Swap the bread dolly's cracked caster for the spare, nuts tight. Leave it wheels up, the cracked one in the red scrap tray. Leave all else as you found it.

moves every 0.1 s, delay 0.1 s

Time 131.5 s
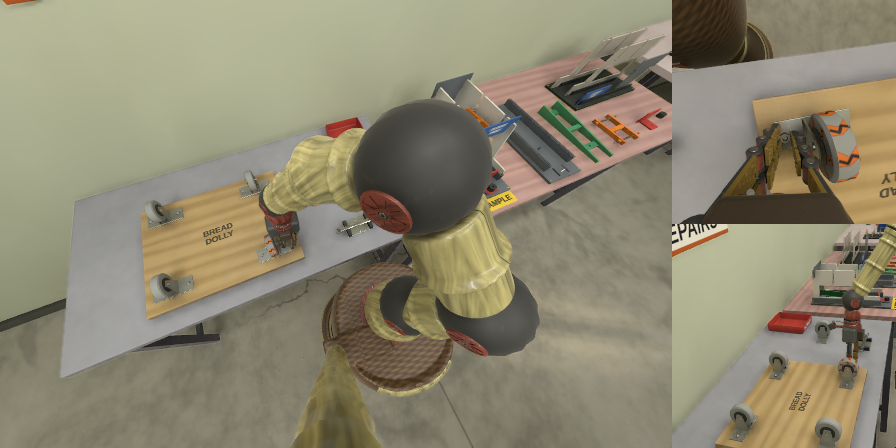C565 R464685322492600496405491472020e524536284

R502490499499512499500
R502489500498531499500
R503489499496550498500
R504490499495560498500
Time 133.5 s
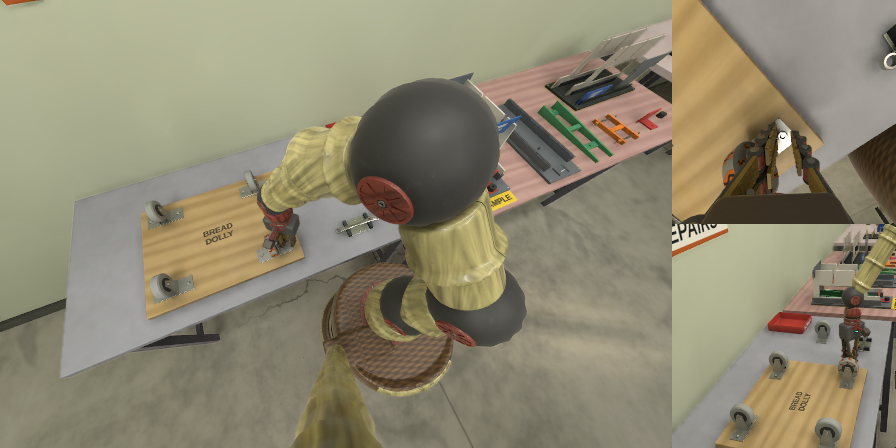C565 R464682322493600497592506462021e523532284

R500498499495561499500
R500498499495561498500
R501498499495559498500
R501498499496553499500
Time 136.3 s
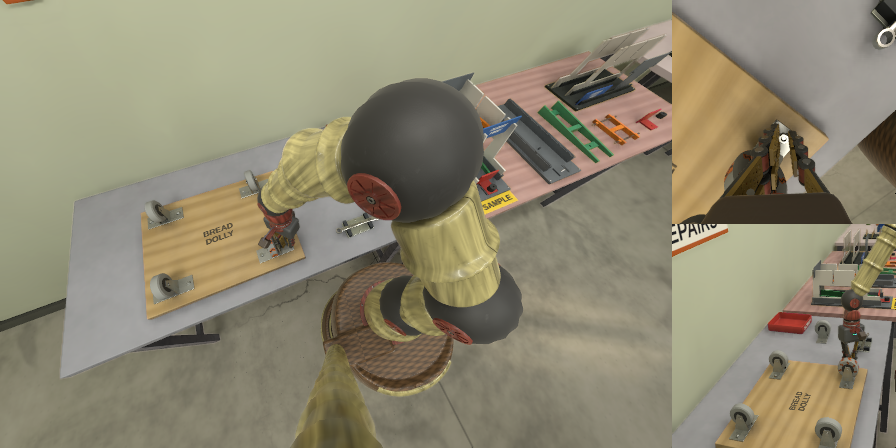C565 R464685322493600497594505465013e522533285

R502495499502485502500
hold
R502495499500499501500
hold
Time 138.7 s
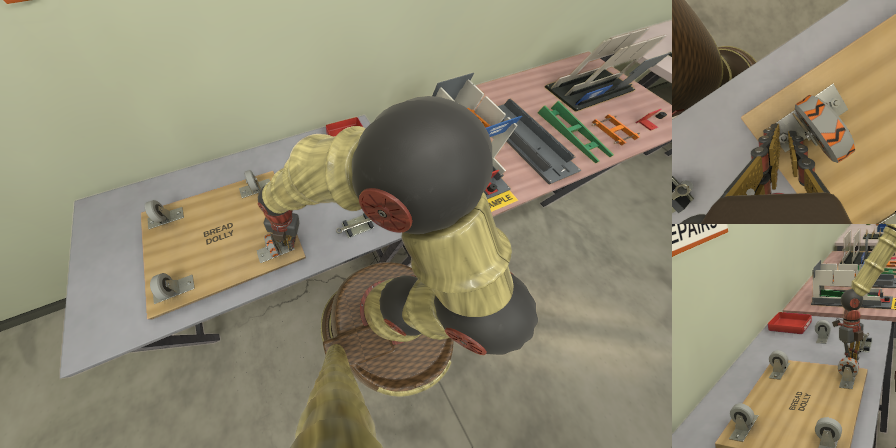C565 R464684322493600496401493513013e525535284

hold
R503494500501500501510
R503494500501500501508
hold
R503494500501500500500
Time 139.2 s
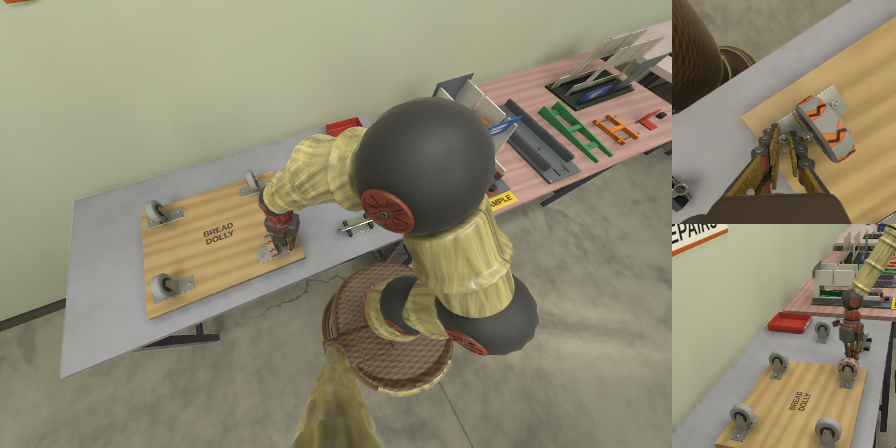C565 R464684322492600496401493512013e525535283

hold
R501495500
R500498499500503500500
R499496499500507500500
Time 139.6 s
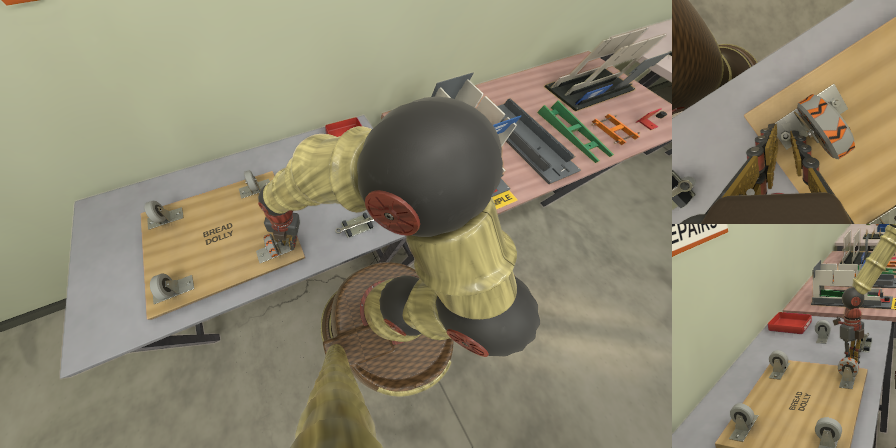C565 R464683322492600497401493512021e525535283

R500494499498521499500
R502495499496541499500
R502497500495555499500
R502499500495560498500
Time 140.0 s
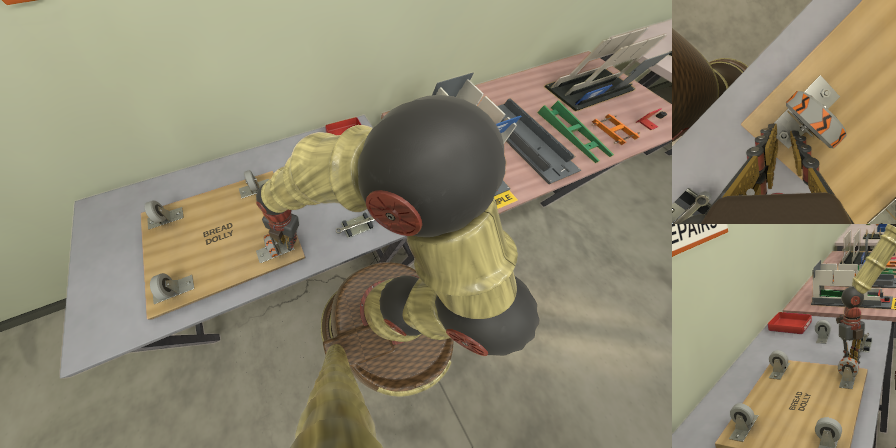C565 R464682322492600497410494543021e525534283

R501498500495561498500
R502498500495561498500
R503498500495561499500
R503499499495561499500
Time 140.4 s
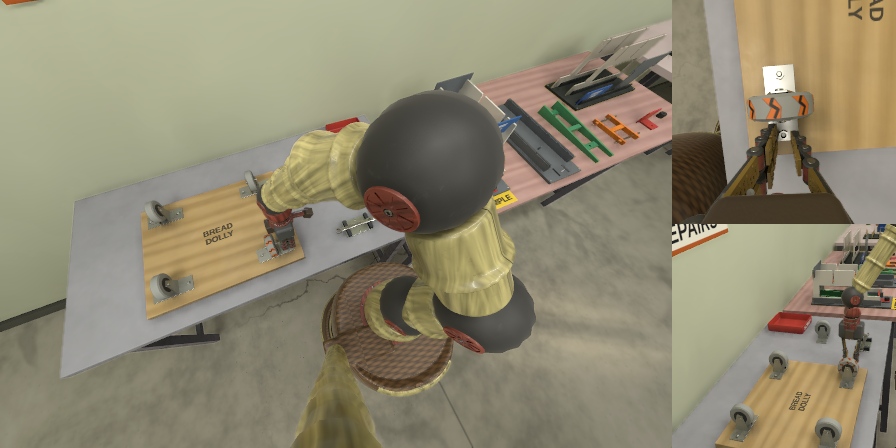C565 R464682322493600497474501597021e525534283

R502498499495561499500
R501498499495561498500
R500499499495561498500
R500499499495561498500
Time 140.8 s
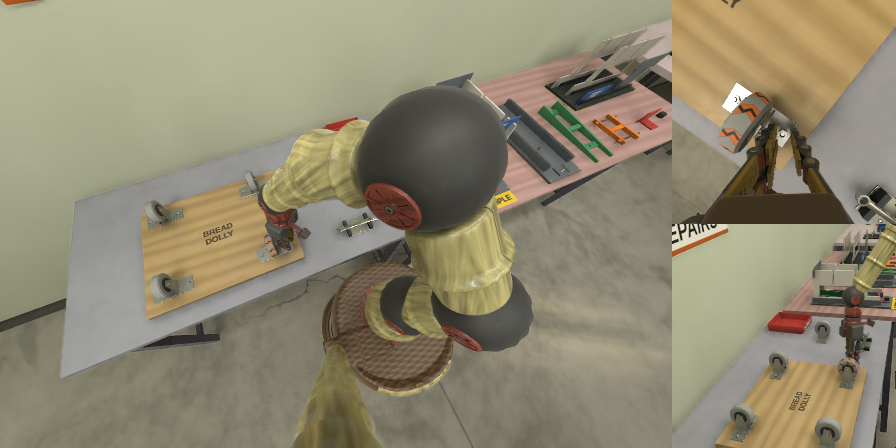C565 R464682322492600497558507581021e524533283

R500498499495560499500
R502498499495559499500
R503499499496545499500
R502498500498523500500
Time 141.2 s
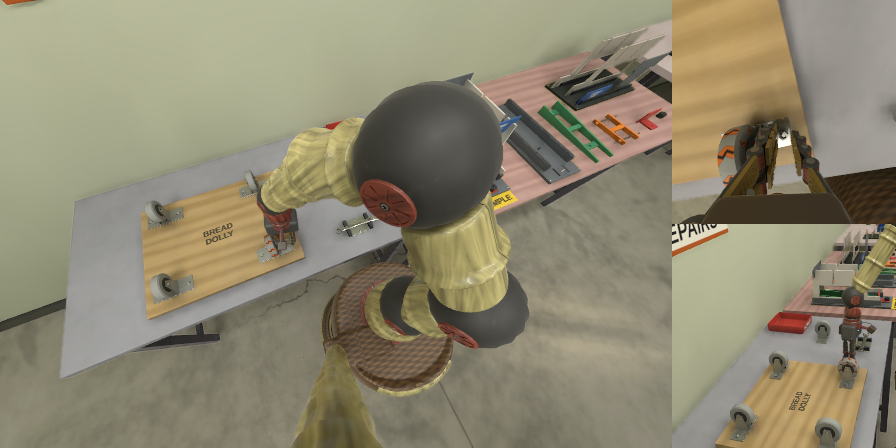C565 R464682322493600497599508508021e524533284

R501498500
hold
hold
R500503499501496500500
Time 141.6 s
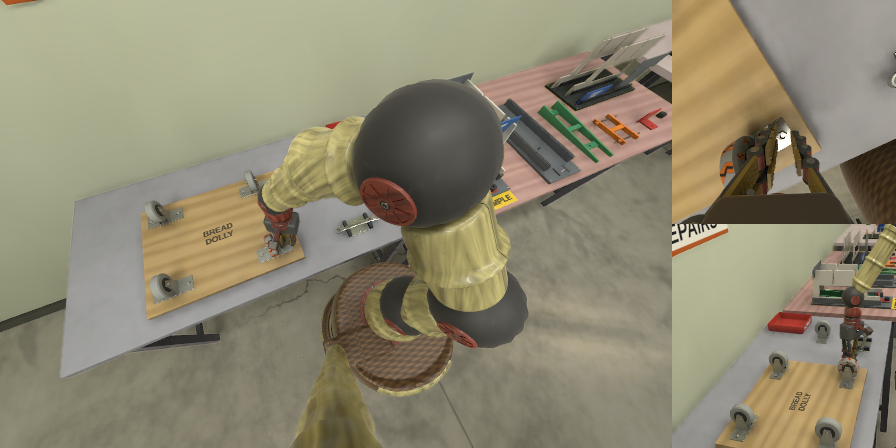C565 R464682322492600497599507488021e524532284

R499507499501492500479
R499506499
hold
hold
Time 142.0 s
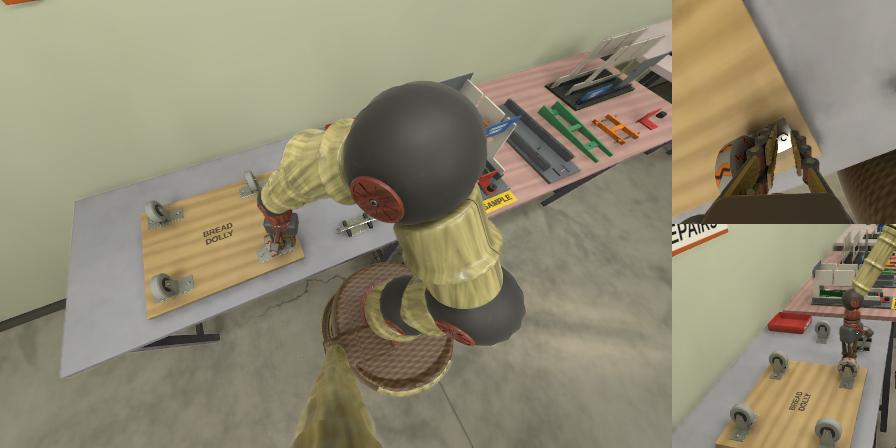C565 R464685322493600497600507495020e522533285

hold
hold
hold
hold
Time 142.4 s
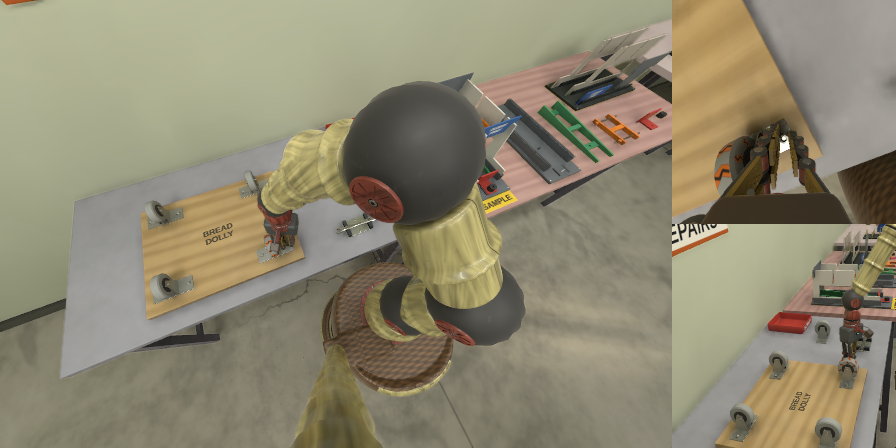C565 R464685322492600497600507495013e522534285

R502498499500496500500
R502498499502476501500
R501498499504454501500
R501498499505442502500
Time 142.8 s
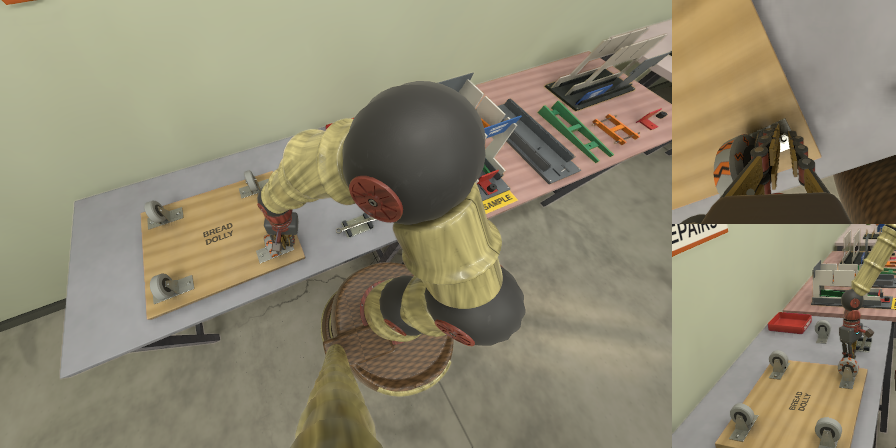C565 R464685322492600497599508508013e522534285

R502498499505439502500
R502498499505439502500
R502498499506439502500
R502498499506439502500
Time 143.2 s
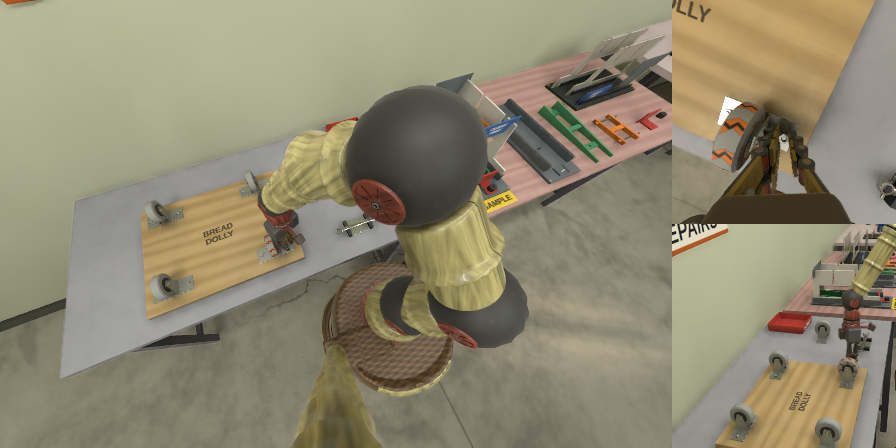C565 R464685322492600496559507580013e523534284

R502498499506439501500
R502498499506439501500
R502498499506439502500
R502497500505439502500
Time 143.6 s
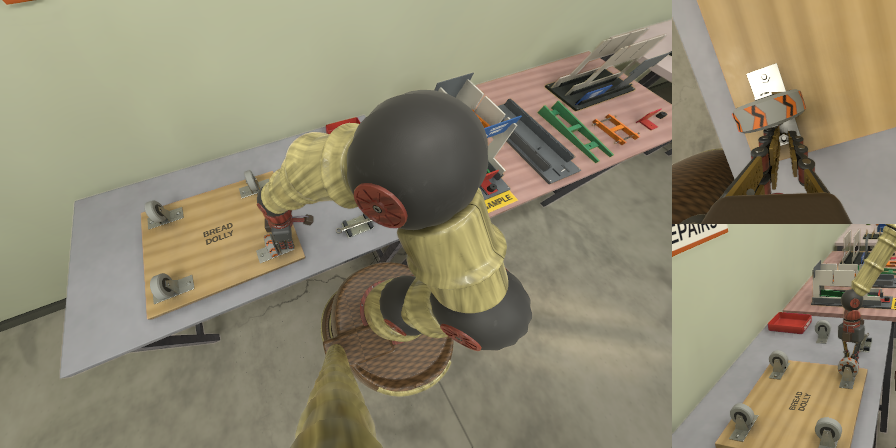C565 R464685322493600497476501597013e523535284

R502497500505439501500
R502496500505440501500
R502495500505444502500
R502496500503464501500
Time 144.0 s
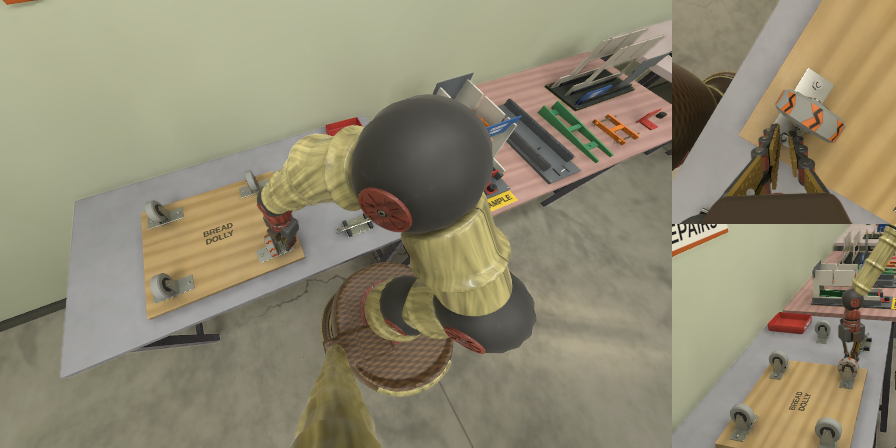C565 R464684322493600497410495543013e524535284

R501498499501486501500
hold
R501499500500500500500
R501498500
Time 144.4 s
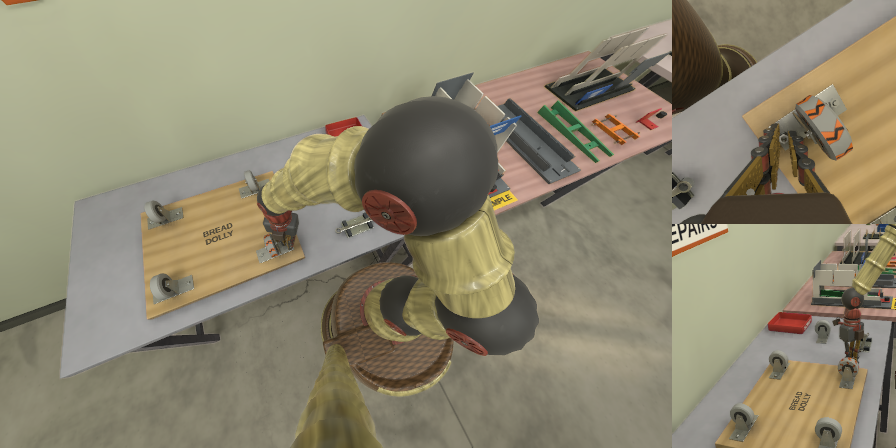C565 R464684322492600497401493513013e524535283

hold
R501498499
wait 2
R502498498
hold
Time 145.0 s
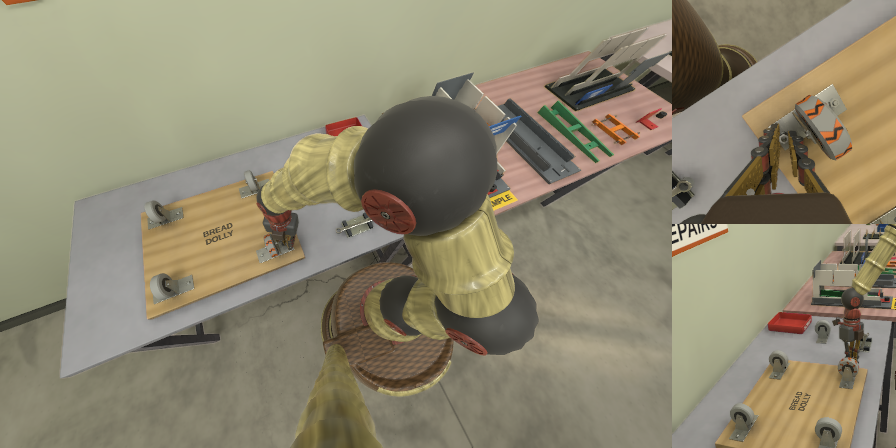C565 R464683322493600497401493513013e524535283

hold
hold
R502494501
R502489502500503500500
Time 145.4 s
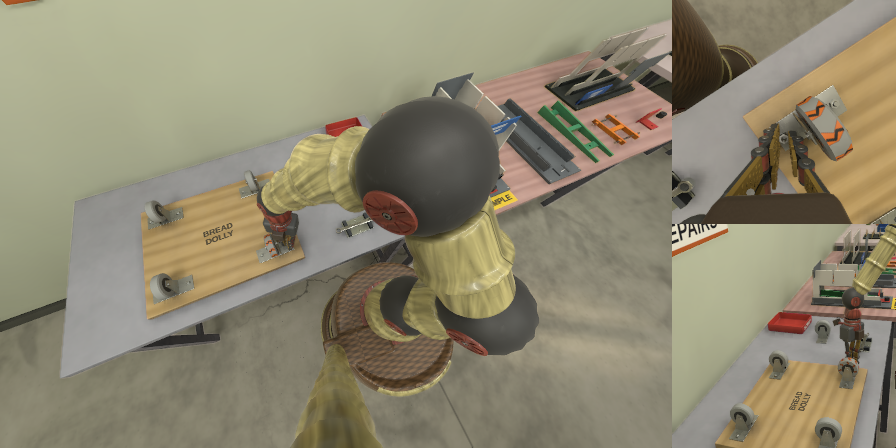C565 R464683322493600497401493513013e525535283

R501487506500512499500
R500490510499523498500
R496494516499533497500
R493497520499541497500
